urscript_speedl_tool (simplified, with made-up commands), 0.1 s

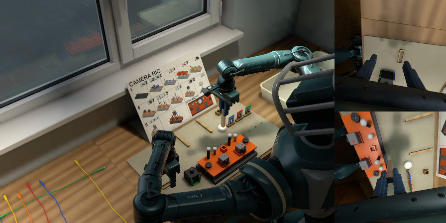R 182 971 1107, 0 100 1, -61 -1 80, 13. L -54 1072 853, 0 100 0, -53 0 85, 60. Base. Camera 1188, -3 65 76, 100 5 0

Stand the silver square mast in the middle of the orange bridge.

right: speedl(in_tool([0.115, -0.144, 0.070, 0.00, 0.00, 0.00]), a=5)
right: rq_move(237)
left: speedl(in_tool([0.000, 0.000, 0.000, 0.00, 0.00, 0.00]), a=5)
left: rq_move(116)
set_base([0.000, 0.000, 0.00])
